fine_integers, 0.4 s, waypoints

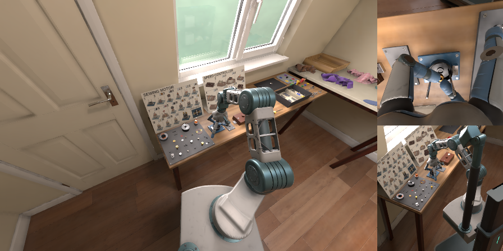R 619 -57 773, 0 0 -100, 42 91 0, 6, tips 0 -12 128, 120 0 141, 0 13 128, -123 0 139. Base. Head -1 50. Camera 17 162 1497, 64 -1 -77, -1 -100 0
61926,-5685,77344,-6737,-30638,-31,632,0,-1237,12755,11988,0,14129,0,1295,12763,-12272,0,13937,0,0,0,-114,8741

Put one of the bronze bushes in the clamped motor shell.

61929,-5728,76199,-6743,-30645,-36,0,0,-1006,12592,11967,0,14186,0,918,12429,-12261,0,13940,15,0,-1,-110,8742
